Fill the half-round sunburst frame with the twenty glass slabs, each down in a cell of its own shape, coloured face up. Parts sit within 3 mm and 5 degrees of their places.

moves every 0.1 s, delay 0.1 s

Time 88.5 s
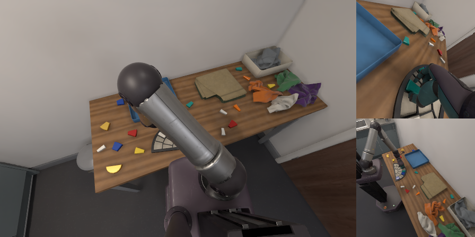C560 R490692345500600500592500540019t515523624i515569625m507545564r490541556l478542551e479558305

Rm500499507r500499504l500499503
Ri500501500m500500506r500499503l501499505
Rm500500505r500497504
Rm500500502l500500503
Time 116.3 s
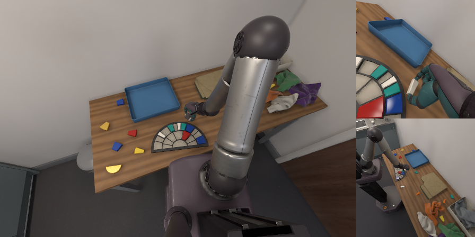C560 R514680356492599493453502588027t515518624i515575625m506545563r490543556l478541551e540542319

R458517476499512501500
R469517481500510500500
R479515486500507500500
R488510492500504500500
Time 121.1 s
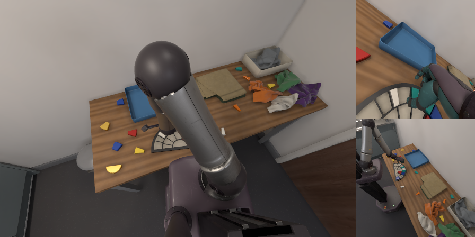C560 R478680341500600500482500598036t515511624i515582625m506544574r490540566l479540559e494542299

R448497479500509500500
R453498481500508501500
R456499483500507501500
R454499482500508501500
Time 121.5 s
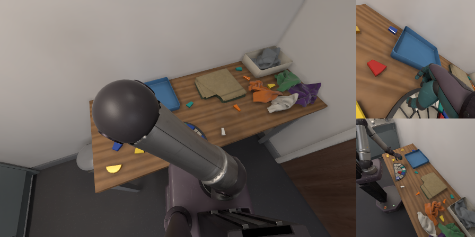C560 R462679335500600500491500600036t515511624i515582625m506544574r490540566l479540559e481545279

R448500480500510500500
R437500474500512500500
R428501469499514500500e485516508
R423504466499515500500e478524506
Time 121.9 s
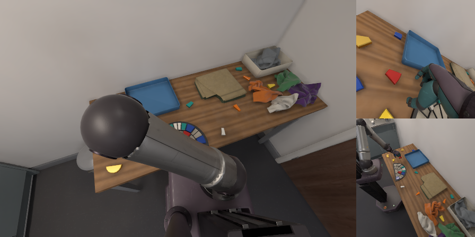C560 R444679330500600501501499600036t515511624i515582625m506544574r490540566l479540559e476548274

R424508465499515500500e471532503
R432514468499513500500e469538501
R443519474499511500500e469540499
R459521481499508500500
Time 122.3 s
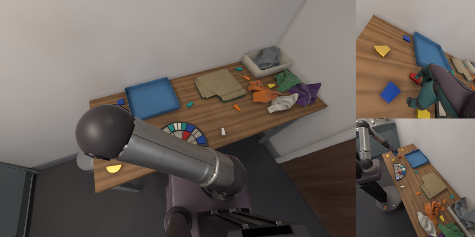C560 R421682320500600501517499599036t515511624i515582625m506544574r490540566l479540559e469556276

R473520487499505500500
R486514493
hold
hold
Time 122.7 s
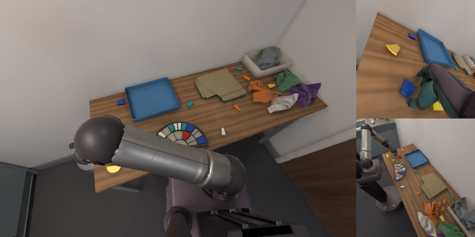C560 R412688316501600500522500597036t515511624i515582625m506544574r490540566l479540559e462566276

hold
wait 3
R501505500
R501510500
R501514500
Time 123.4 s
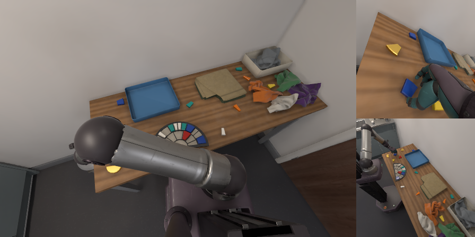C560 R411688316500600500522500597036t515511624i515582625m506544574r490540566l479540559e462567276

R501515500t500501500i500499500
R500512500t501505500i501494500m500500499r500500499
R501509500t500505500i500495500m499500500r499500500
Rt500505500i500495500m500500501
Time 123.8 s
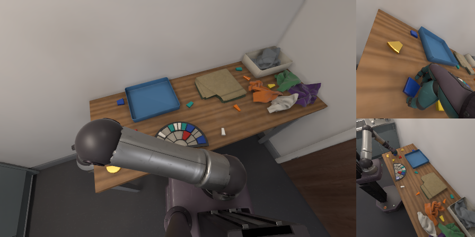C560 R411693316500600500522500597034t515513624i515580625m506544574r490540566l479540559e460570276

Rt500504500i500495500m500500501r500500501
Rt500499500
Rt500504500m500500499r501500500
R501500499t501510499i501491499m500500497r500500497l500500498
Rt501515498i501487498
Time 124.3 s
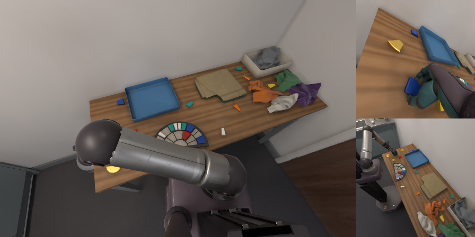C560 R411694316500600500522500597029t515515624i515575625m506544574r490540566l479540559e459571276

R501499499m500500497r500500497l501500497
R501496500t501515497i502485497m500500497r500500497
R501490500m500500497r500500497l501501498
R504481501m500500497r500500497l500500498e507487497
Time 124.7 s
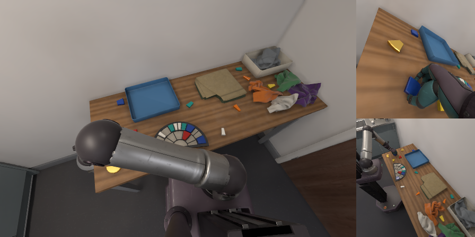C560 R411694316500600500522500597027t515518624i515575625m506544570r490540563l479540556e459571276

R515471505500494501500m500500497r500500497l500500498
R529464510500488501500
R549464518500478502500i501485497m500500497r500501497l500501498
R565470523500472502500e539449494
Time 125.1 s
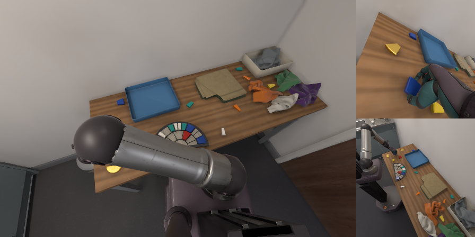C560 R415687317500600500518500598026t515518624i516575625m506544567r490540559l479540554e464564276

R570481523499470501500m500500497l500501498e533459488
R566490519498472501500m500501498r499501499e521475479
R554496514498477500500e509488476
R544499510498483499500e506493489
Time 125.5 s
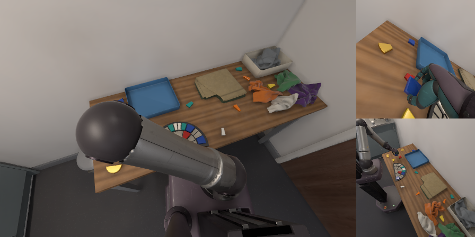C560 R433679325497600500487500599027t515518624i515575625m506544564r490541557l478541552e474550272

R539500508498486499500r500501499l500501499e512490515
R538501509499486499500e523486543
R538501511499485500500e533484561
R539499513499483501500e542485568
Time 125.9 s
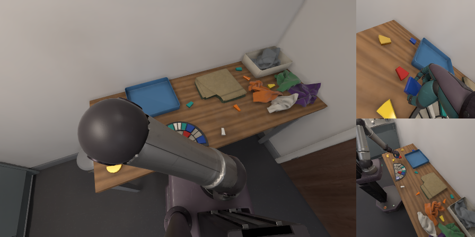C560 R447679328499600498470502595027t515518624i515575625m506545563r490542556l478542551e478547274

R542499514499481502500e548488569
R545500514498479502500e554492568
R548503514498478501500e558497567
R549507514498477501500e560503565
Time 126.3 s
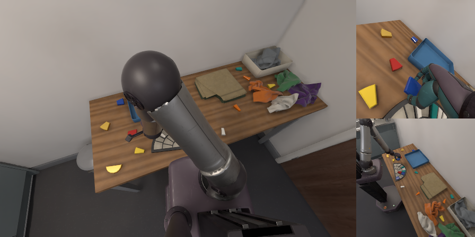C560 R460680332499600496453503588027t515518624i515575625m506545563r490542556l478542551e491542295

R548511514499478501500e559508560
R545515512499480501500e555513553
R538516509499484501500e547516544
R528514506499488501500e535515533
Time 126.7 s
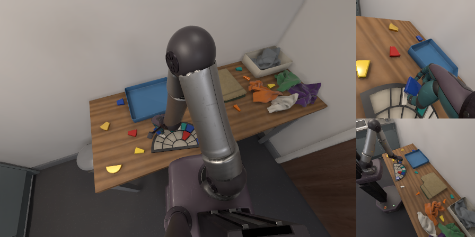C560 R474683337500600494434504575027t515518624i515575625m506545563r490542556l478542551e509544314

R518511503499492501500e523512522
Re513508513
R505503500
hold
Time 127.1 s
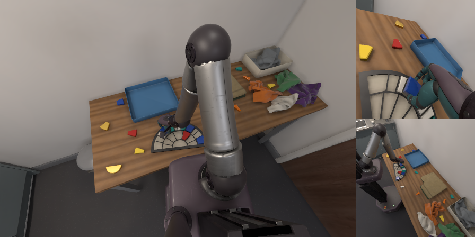C560 R481687338500600493426504567027t515518624i515575625m506545563r490542556l478542551e518548322

hold
hold
R502504500
R502509500
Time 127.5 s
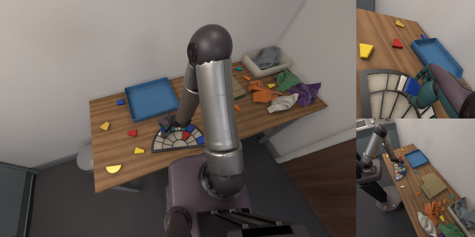C560 R481688339500600493425504566027t515518624i515575625m506545563r490542556l478542551e518548323

R502511500
R501510501
R501506502
R501503503501500500500
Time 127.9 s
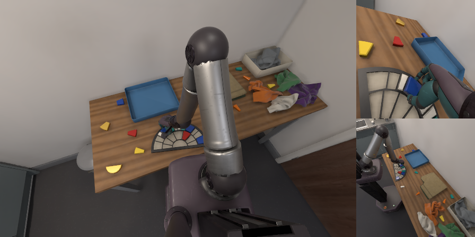C560 R482691339500600493425504566027t515518624i515575625m506545563r490542556l478542551e517551326

R501503501504500500500
R501503499507500500500
R501502498507500500500
Rt500511499i501489498
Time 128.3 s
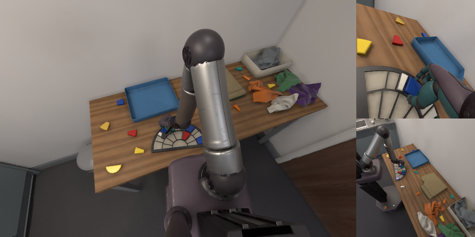C560 R482692339500600496425502567027t516517624i515574625m506545563r490542556l478542551e515553327

Rt500504500i500496500
R502500499t500499500i500501500
Rt500498500i500504500
Rt500496500i500506500
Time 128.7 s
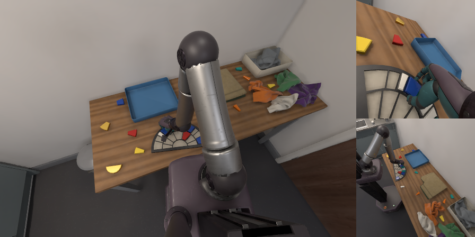C560 R482692340500600500425500567029t516516624i515575625m506545563r490542556l478542551e513553326

Rt500495500i500507500m500499505r500500503l500498503
Rt500497500i500507500m500500506r500499504l500499503
Ri499506500m500500506r500498507l501498506
Rt499501500i499502500m500500506r500500504l501499503
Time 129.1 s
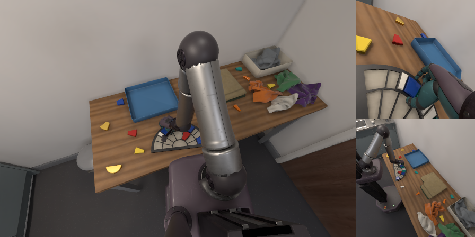C560 R482692339500600500425500567036t516511624i515581625m506544567r490542558l478541553e512553326

Ri500499500m500499505r500500504
Ri500498500r500500502l500500502
Rr500500502
Ri500499500m500500501r500500502
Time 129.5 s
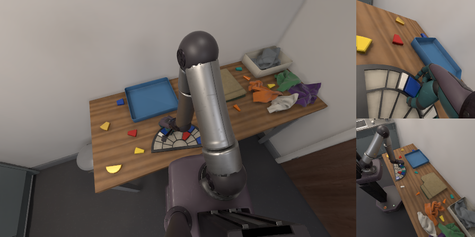C560 R482692339500600500425500567036t515512624i515583625m506543574r490541564l478540557e512553326

Rl500500502
Rr500499501
R500498499r500499501
R500491499
R498482501501501500500i500499500
R488473508501502500500t501505500i501494500m500500499r500500499l501500499
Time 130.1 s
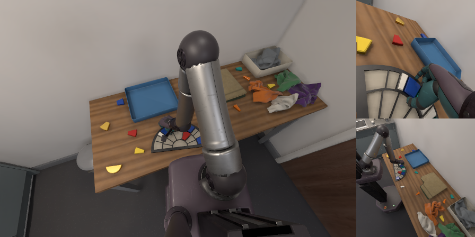C560 R482691339500600500425500567036t515512624i515582625m506543574r490540566l478540559e513553326

R475468517500504500500t501500500i500499500m500501500r499500500l501499500
R458470529500507500500t500506500i500495500m500500499r500500499
R444475538500510500500t500499500i500502500m500500501r500500501
R434483544500511500500
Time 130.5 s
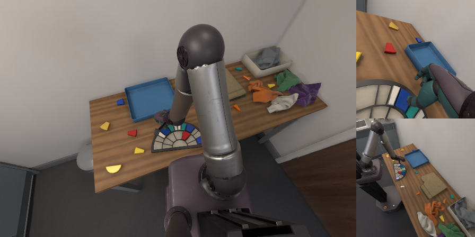C560 R473683346500600501429500570030t515516624i515578625m506544574r490540566l479539559e512546318

R429489547500512500500
R427494547500512500500
R426496548500512501500
R426497548501512501500
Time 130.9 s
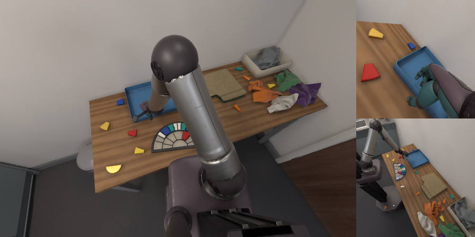C560 R452680361501600500439501579033t515514624i515580625m506543575r490540567l479539560e499548312

R426498549501512501500
R426498549501512500500
R426499548501512500500
R428502547501512500500
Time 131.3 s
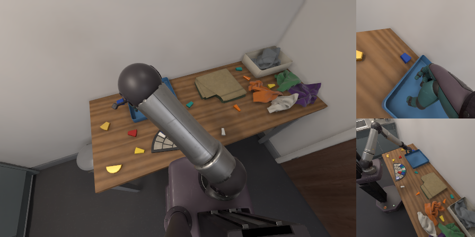C560 R429680377500600499450501586033t515514624i515580625m506543575r490540567l479539560e479559306

R431507544501511500500
R441513538501509500500
R453518530501507500500
R468520520501505501500
